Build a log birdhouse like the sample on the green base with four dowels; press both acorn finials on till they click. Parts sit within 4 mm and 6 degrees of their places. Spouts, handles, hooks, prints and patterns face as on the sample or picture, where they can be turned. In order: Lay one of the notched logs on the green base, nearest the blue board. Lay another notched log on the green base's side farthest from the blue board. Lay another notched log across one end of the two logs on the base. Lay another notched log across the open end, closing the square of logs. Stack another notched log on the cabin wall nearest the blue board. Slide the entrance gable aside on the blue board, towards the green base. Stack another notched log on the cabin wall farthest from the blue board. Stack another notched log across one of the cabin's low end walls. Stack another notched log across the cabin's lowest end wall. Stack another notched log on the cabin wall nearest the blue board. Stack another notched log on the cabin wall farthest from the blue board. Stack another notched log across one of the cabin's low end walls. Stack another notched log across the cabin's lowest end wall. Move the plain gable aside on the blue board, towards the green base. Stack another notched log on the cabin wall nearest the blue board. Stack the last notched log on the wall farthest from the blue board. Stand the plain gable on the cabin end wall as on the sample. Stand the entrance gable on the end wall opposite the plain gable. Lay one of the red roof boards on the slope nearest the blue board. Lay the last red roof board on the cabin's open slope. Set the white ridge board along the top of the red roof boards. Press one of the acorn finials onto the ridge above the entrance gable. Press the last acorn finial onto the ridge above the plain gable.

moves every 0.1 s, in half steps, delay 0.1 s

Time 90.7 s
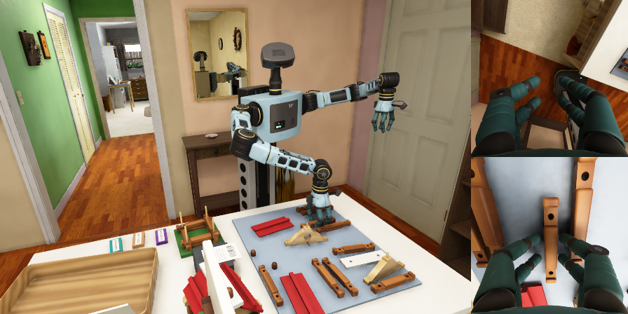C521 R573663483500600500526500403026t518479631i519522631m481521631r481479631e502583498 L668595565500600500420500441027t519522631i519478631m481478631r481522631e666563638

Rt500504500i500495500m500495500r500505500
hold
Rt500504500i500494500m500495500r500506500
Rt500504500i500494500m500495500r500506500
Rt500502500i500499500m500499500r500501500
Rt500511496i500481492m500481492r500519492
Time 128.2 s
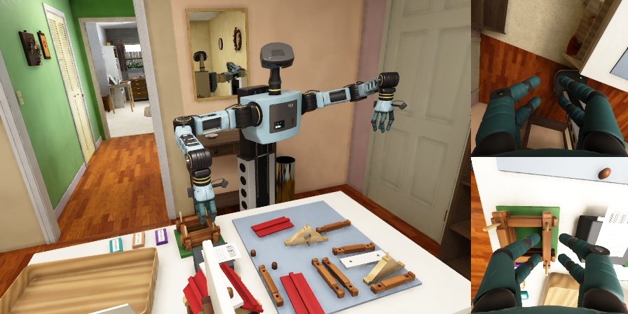C521 R475636462500600500537500407027t518479631i519522631m481521631r481478631e443574532 L668595565500600500420500441027t519522631i519478631m481478631r481522631e666563638

R663496525
R667504528500504500500
R667510528501504498500
R669512528501504498500
R667514528
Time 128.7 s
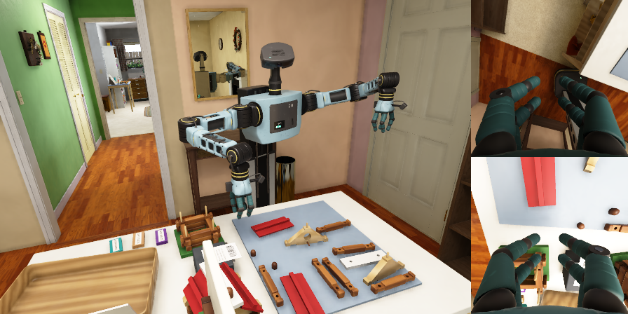C521 R504637466499600500534500406027t518479631i519522631m481522631r481478631e451573520 L668595565500600500420500441027t519522631i519478631m481478631r481522631e666563638

R667514526501504498500
R667514526e599496422
R667514526501504498500e610494425
R667512526
R667514526501504498500
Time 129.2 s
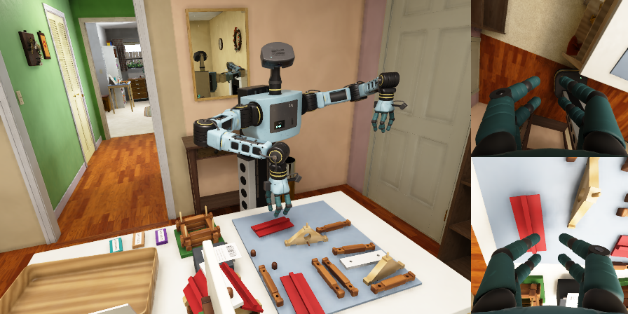C521 R541640470499600500532501405027t518479631i519522631m481522631r481478631e471573505 L668595565500600500420500441027t519522631i519478631m481478631r481522631e666563638

R665520525499504498500
R663530525499504498500
R657544525499504498500e644516476
R647554524
R627554521
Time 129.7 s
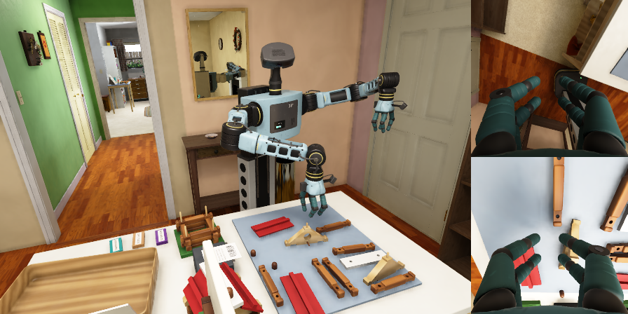C521 R570646474499600500529501404027t518479631i519522631m481522631r481478631e499575497 L668595565500600500420500441027t519522631i519478631m481478631r481522631e665563638

R607546517499502498500
R577534513
R551524510
R528514506
hold
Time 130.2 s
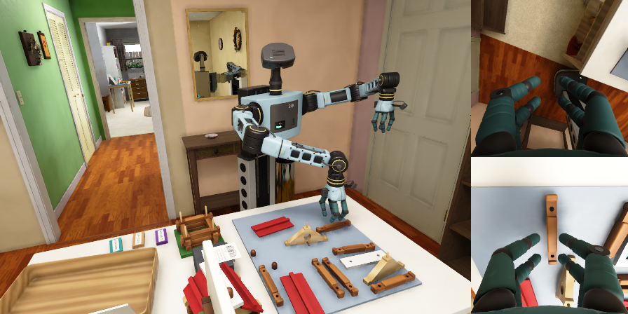C521 R586653477499600500528500404027t518479631i519522631m481522631r481478631e514580499 L668595565500600500420500441027t519522631i519478631m481478631r481522631e666563638

R504502501
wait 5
R496498499
R494498498
hold
hold
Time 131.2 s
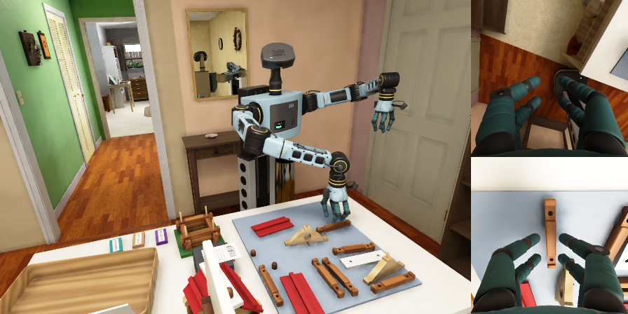C521 R586654476500600500528500404027t518479631i519522631m481522631r481478631e515580499 L668595565500600500420500441027t519522631i519478631m481478631r481522631e665563638

R498500501
hold
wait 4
R500512500500498500500
R501524496500496500500
R501536496
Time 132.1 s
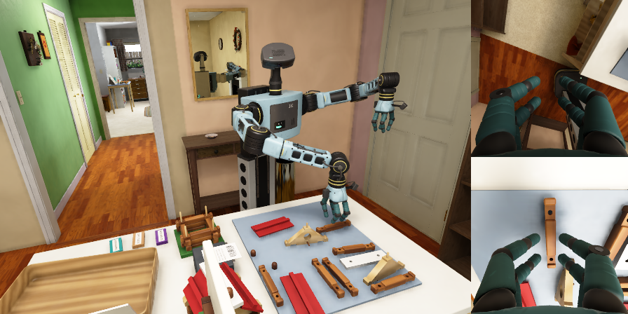C521 R586655476500600500529500404027t518479631i519522631m481522631r481478631e515581499 L668595565500600500420500441027t519522631i519478631m481478631r481522631e665563638

R501540498
R498538499
R498530501
R498520501
hold
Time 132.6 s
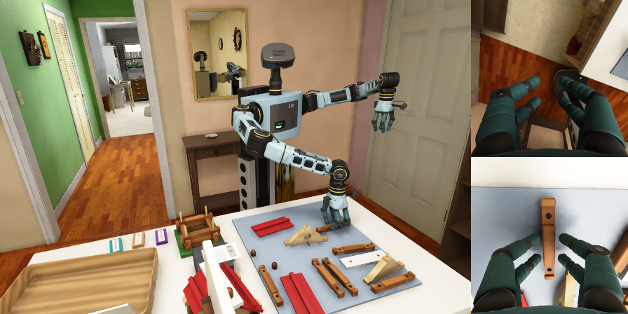C521 R587662476500600500530500405027t518479631i519522631m481522631r481478631e517584500 L668595565500600500420500441027t519522631i519478631m481478631r481522631e665563638

hold
hold
hold
Rt500505500i500496500m500496500r500506500
hold
Rt500506500r500506500
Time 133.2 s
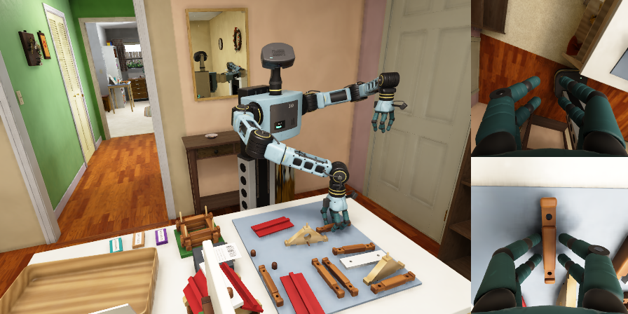C521 R587663476500600500530500405021t518482631i519519631m481519631r481482631e517585500 L668595565500600500420500441027t519522631i519478631m481478631r481522631e665563638

Rt500506500i500496501m500496501r500506500
Rt500503500i500496500m500496500r500503500
Rt500512495i500482493m500482493r500518492
Rt500523487i500465479m500465479r500535478
Rt500531479i500455465m500455465r500545464
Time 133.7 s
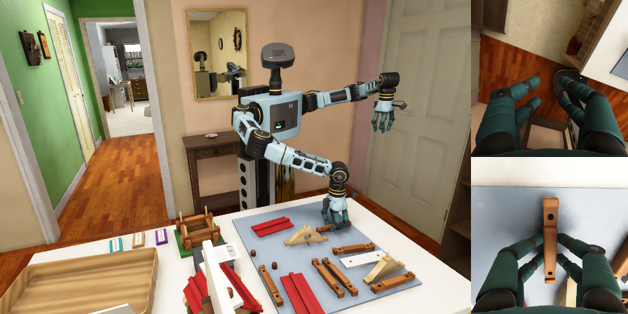C521 R587663476500600500530500405013t518487630i519517631m481516631r481486631e517585500 L668595565500600500420500441027t519522631i519478631m481478631r481522631e665563638

R498498501t500530480i500456466m500456466
Rr500543466
R498488501t500529482
R498474501
R491444502500496500500e490470493
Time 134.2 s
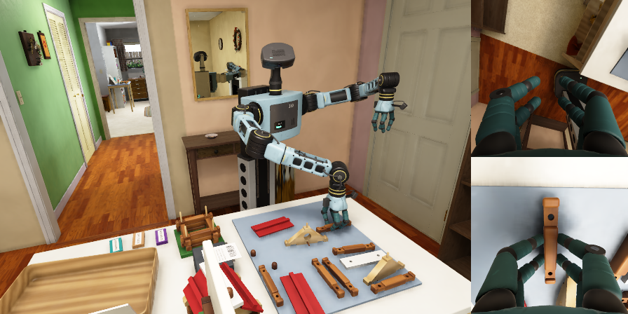C521 R587661476500600500530500405013t518487630i519516631m481516631r481487631e517584500 L668595565500600500420500441027t519522631i519478631m481478631r481522631e665563638

R477410500500492500500e468452489
R448386500500482500500
R411382500500468500500
R376402499502456501500
R347434499502444501500
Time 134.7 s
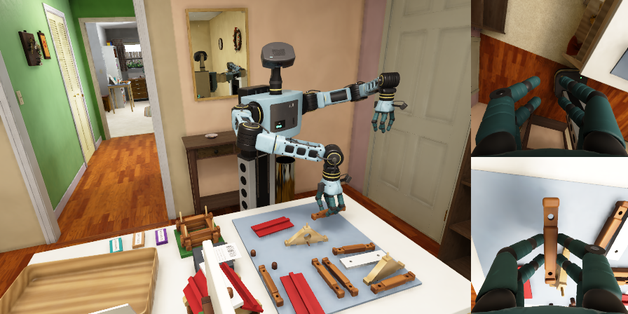C521 R575642475501600499544499410013t518487630i519516631m481516631r481487631e502574497 L668595565500600500420500441027t519522631i519478631m481478631r481522631e666563639

R330464498501438502500
R324482499501434502500
R321490500501434502500
R320492500501434502500
R320494500501434502500
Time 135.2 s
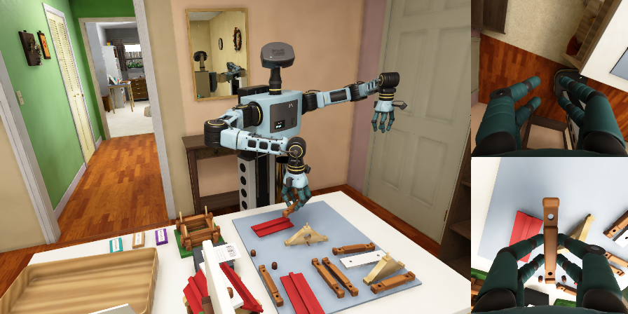C521 R541637475501600499578499437013t518487630i519516631m481516631r481487631e471573505 L668595565500600500420500441027t519522631i519478631m481478631r481522631e666563639

R320494500501434502500
R320494500499432502500
R320494500499432502500e401506603
R320494500499432502500e415508605
R320494500501434502500e430512603
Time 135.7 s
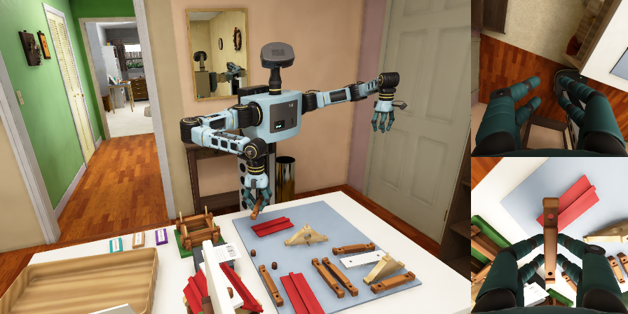C521 R506636474501600499598499479013t518487630i519516631m481516631r481487631e448573525 L668595565500600500420500441027t519522631i519478631m481478631r481522631e666563638

R321496502501434502500e442512596
R323496501499434502500t500528483i500456466e451508592
R335498502499440502500e466508576
R354498501499446502500
R385500501499458502500
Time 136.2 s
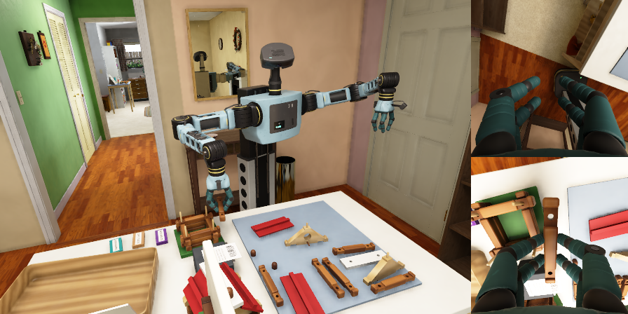C521 R473635474501600500598499521013t518487630i519516631m481516631r481487631e438575542 L668595565500600500420500441027t519522631i519478631m481478631r481522631e666563638

R416500502499470502500
R448500502499480504500
hold
R489498503499496502500
hold
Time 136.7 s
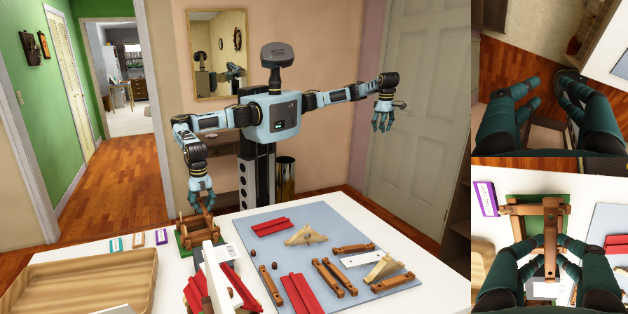C521 R462635474500600500594500535013t518487630i519516631m481516631r481487631e437575546 L668595565500600500420500441027t519522631i519478631m481478631r481522631e666563638

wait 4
R501498502
hold
hold
R501498502
Rt500527484i500456465m500456465
hold
hold
hold
R510502509
R519506514500498500500
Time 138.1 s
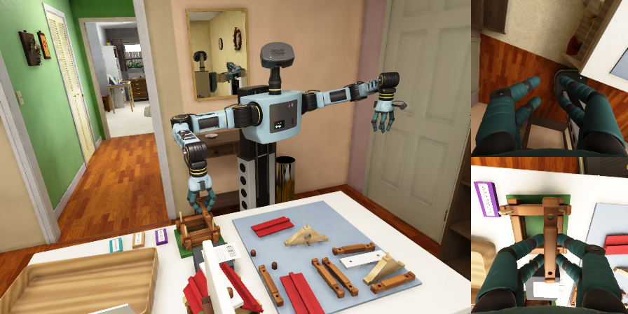C521 R462635474500600500594500535013t518487630i519516631m481516631r481487631e437575546 L668595565500600500420500441027t519522631i519478631m481478631r481522631e666563638

R527510516
R529512516
R520516512
R512520510
R503526505
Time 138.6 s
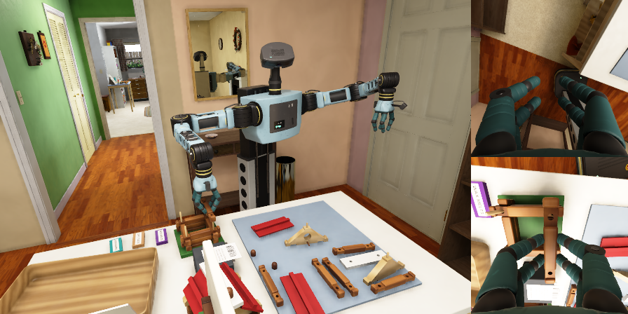C521 R466638476500600500593500536013t518487630i519516631m481516631r481487631e437575547 L668595565500600500420500441027t519522631i519478631m481478631r481522631e666563638

R501532504
R499544502e502504494
R499552502e502506492
R499548502e502506492
R499536502
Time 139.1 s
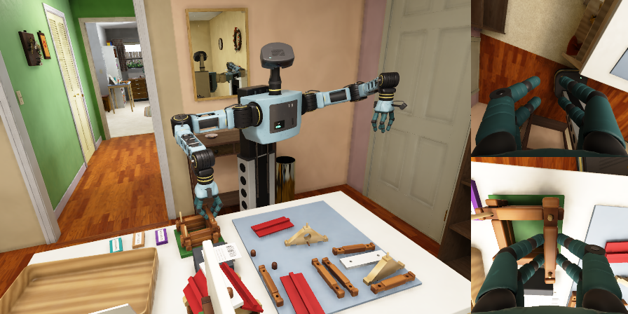C521 R466646476500600500593500536013t518487630i519516631m481516631r481487631e437576545 L668595565500600500420500441027t519522631i519478631m481478631r481522631e665564638

R499520502
hold
hold
hold
Rt500521490i500464476m500464476r500535478
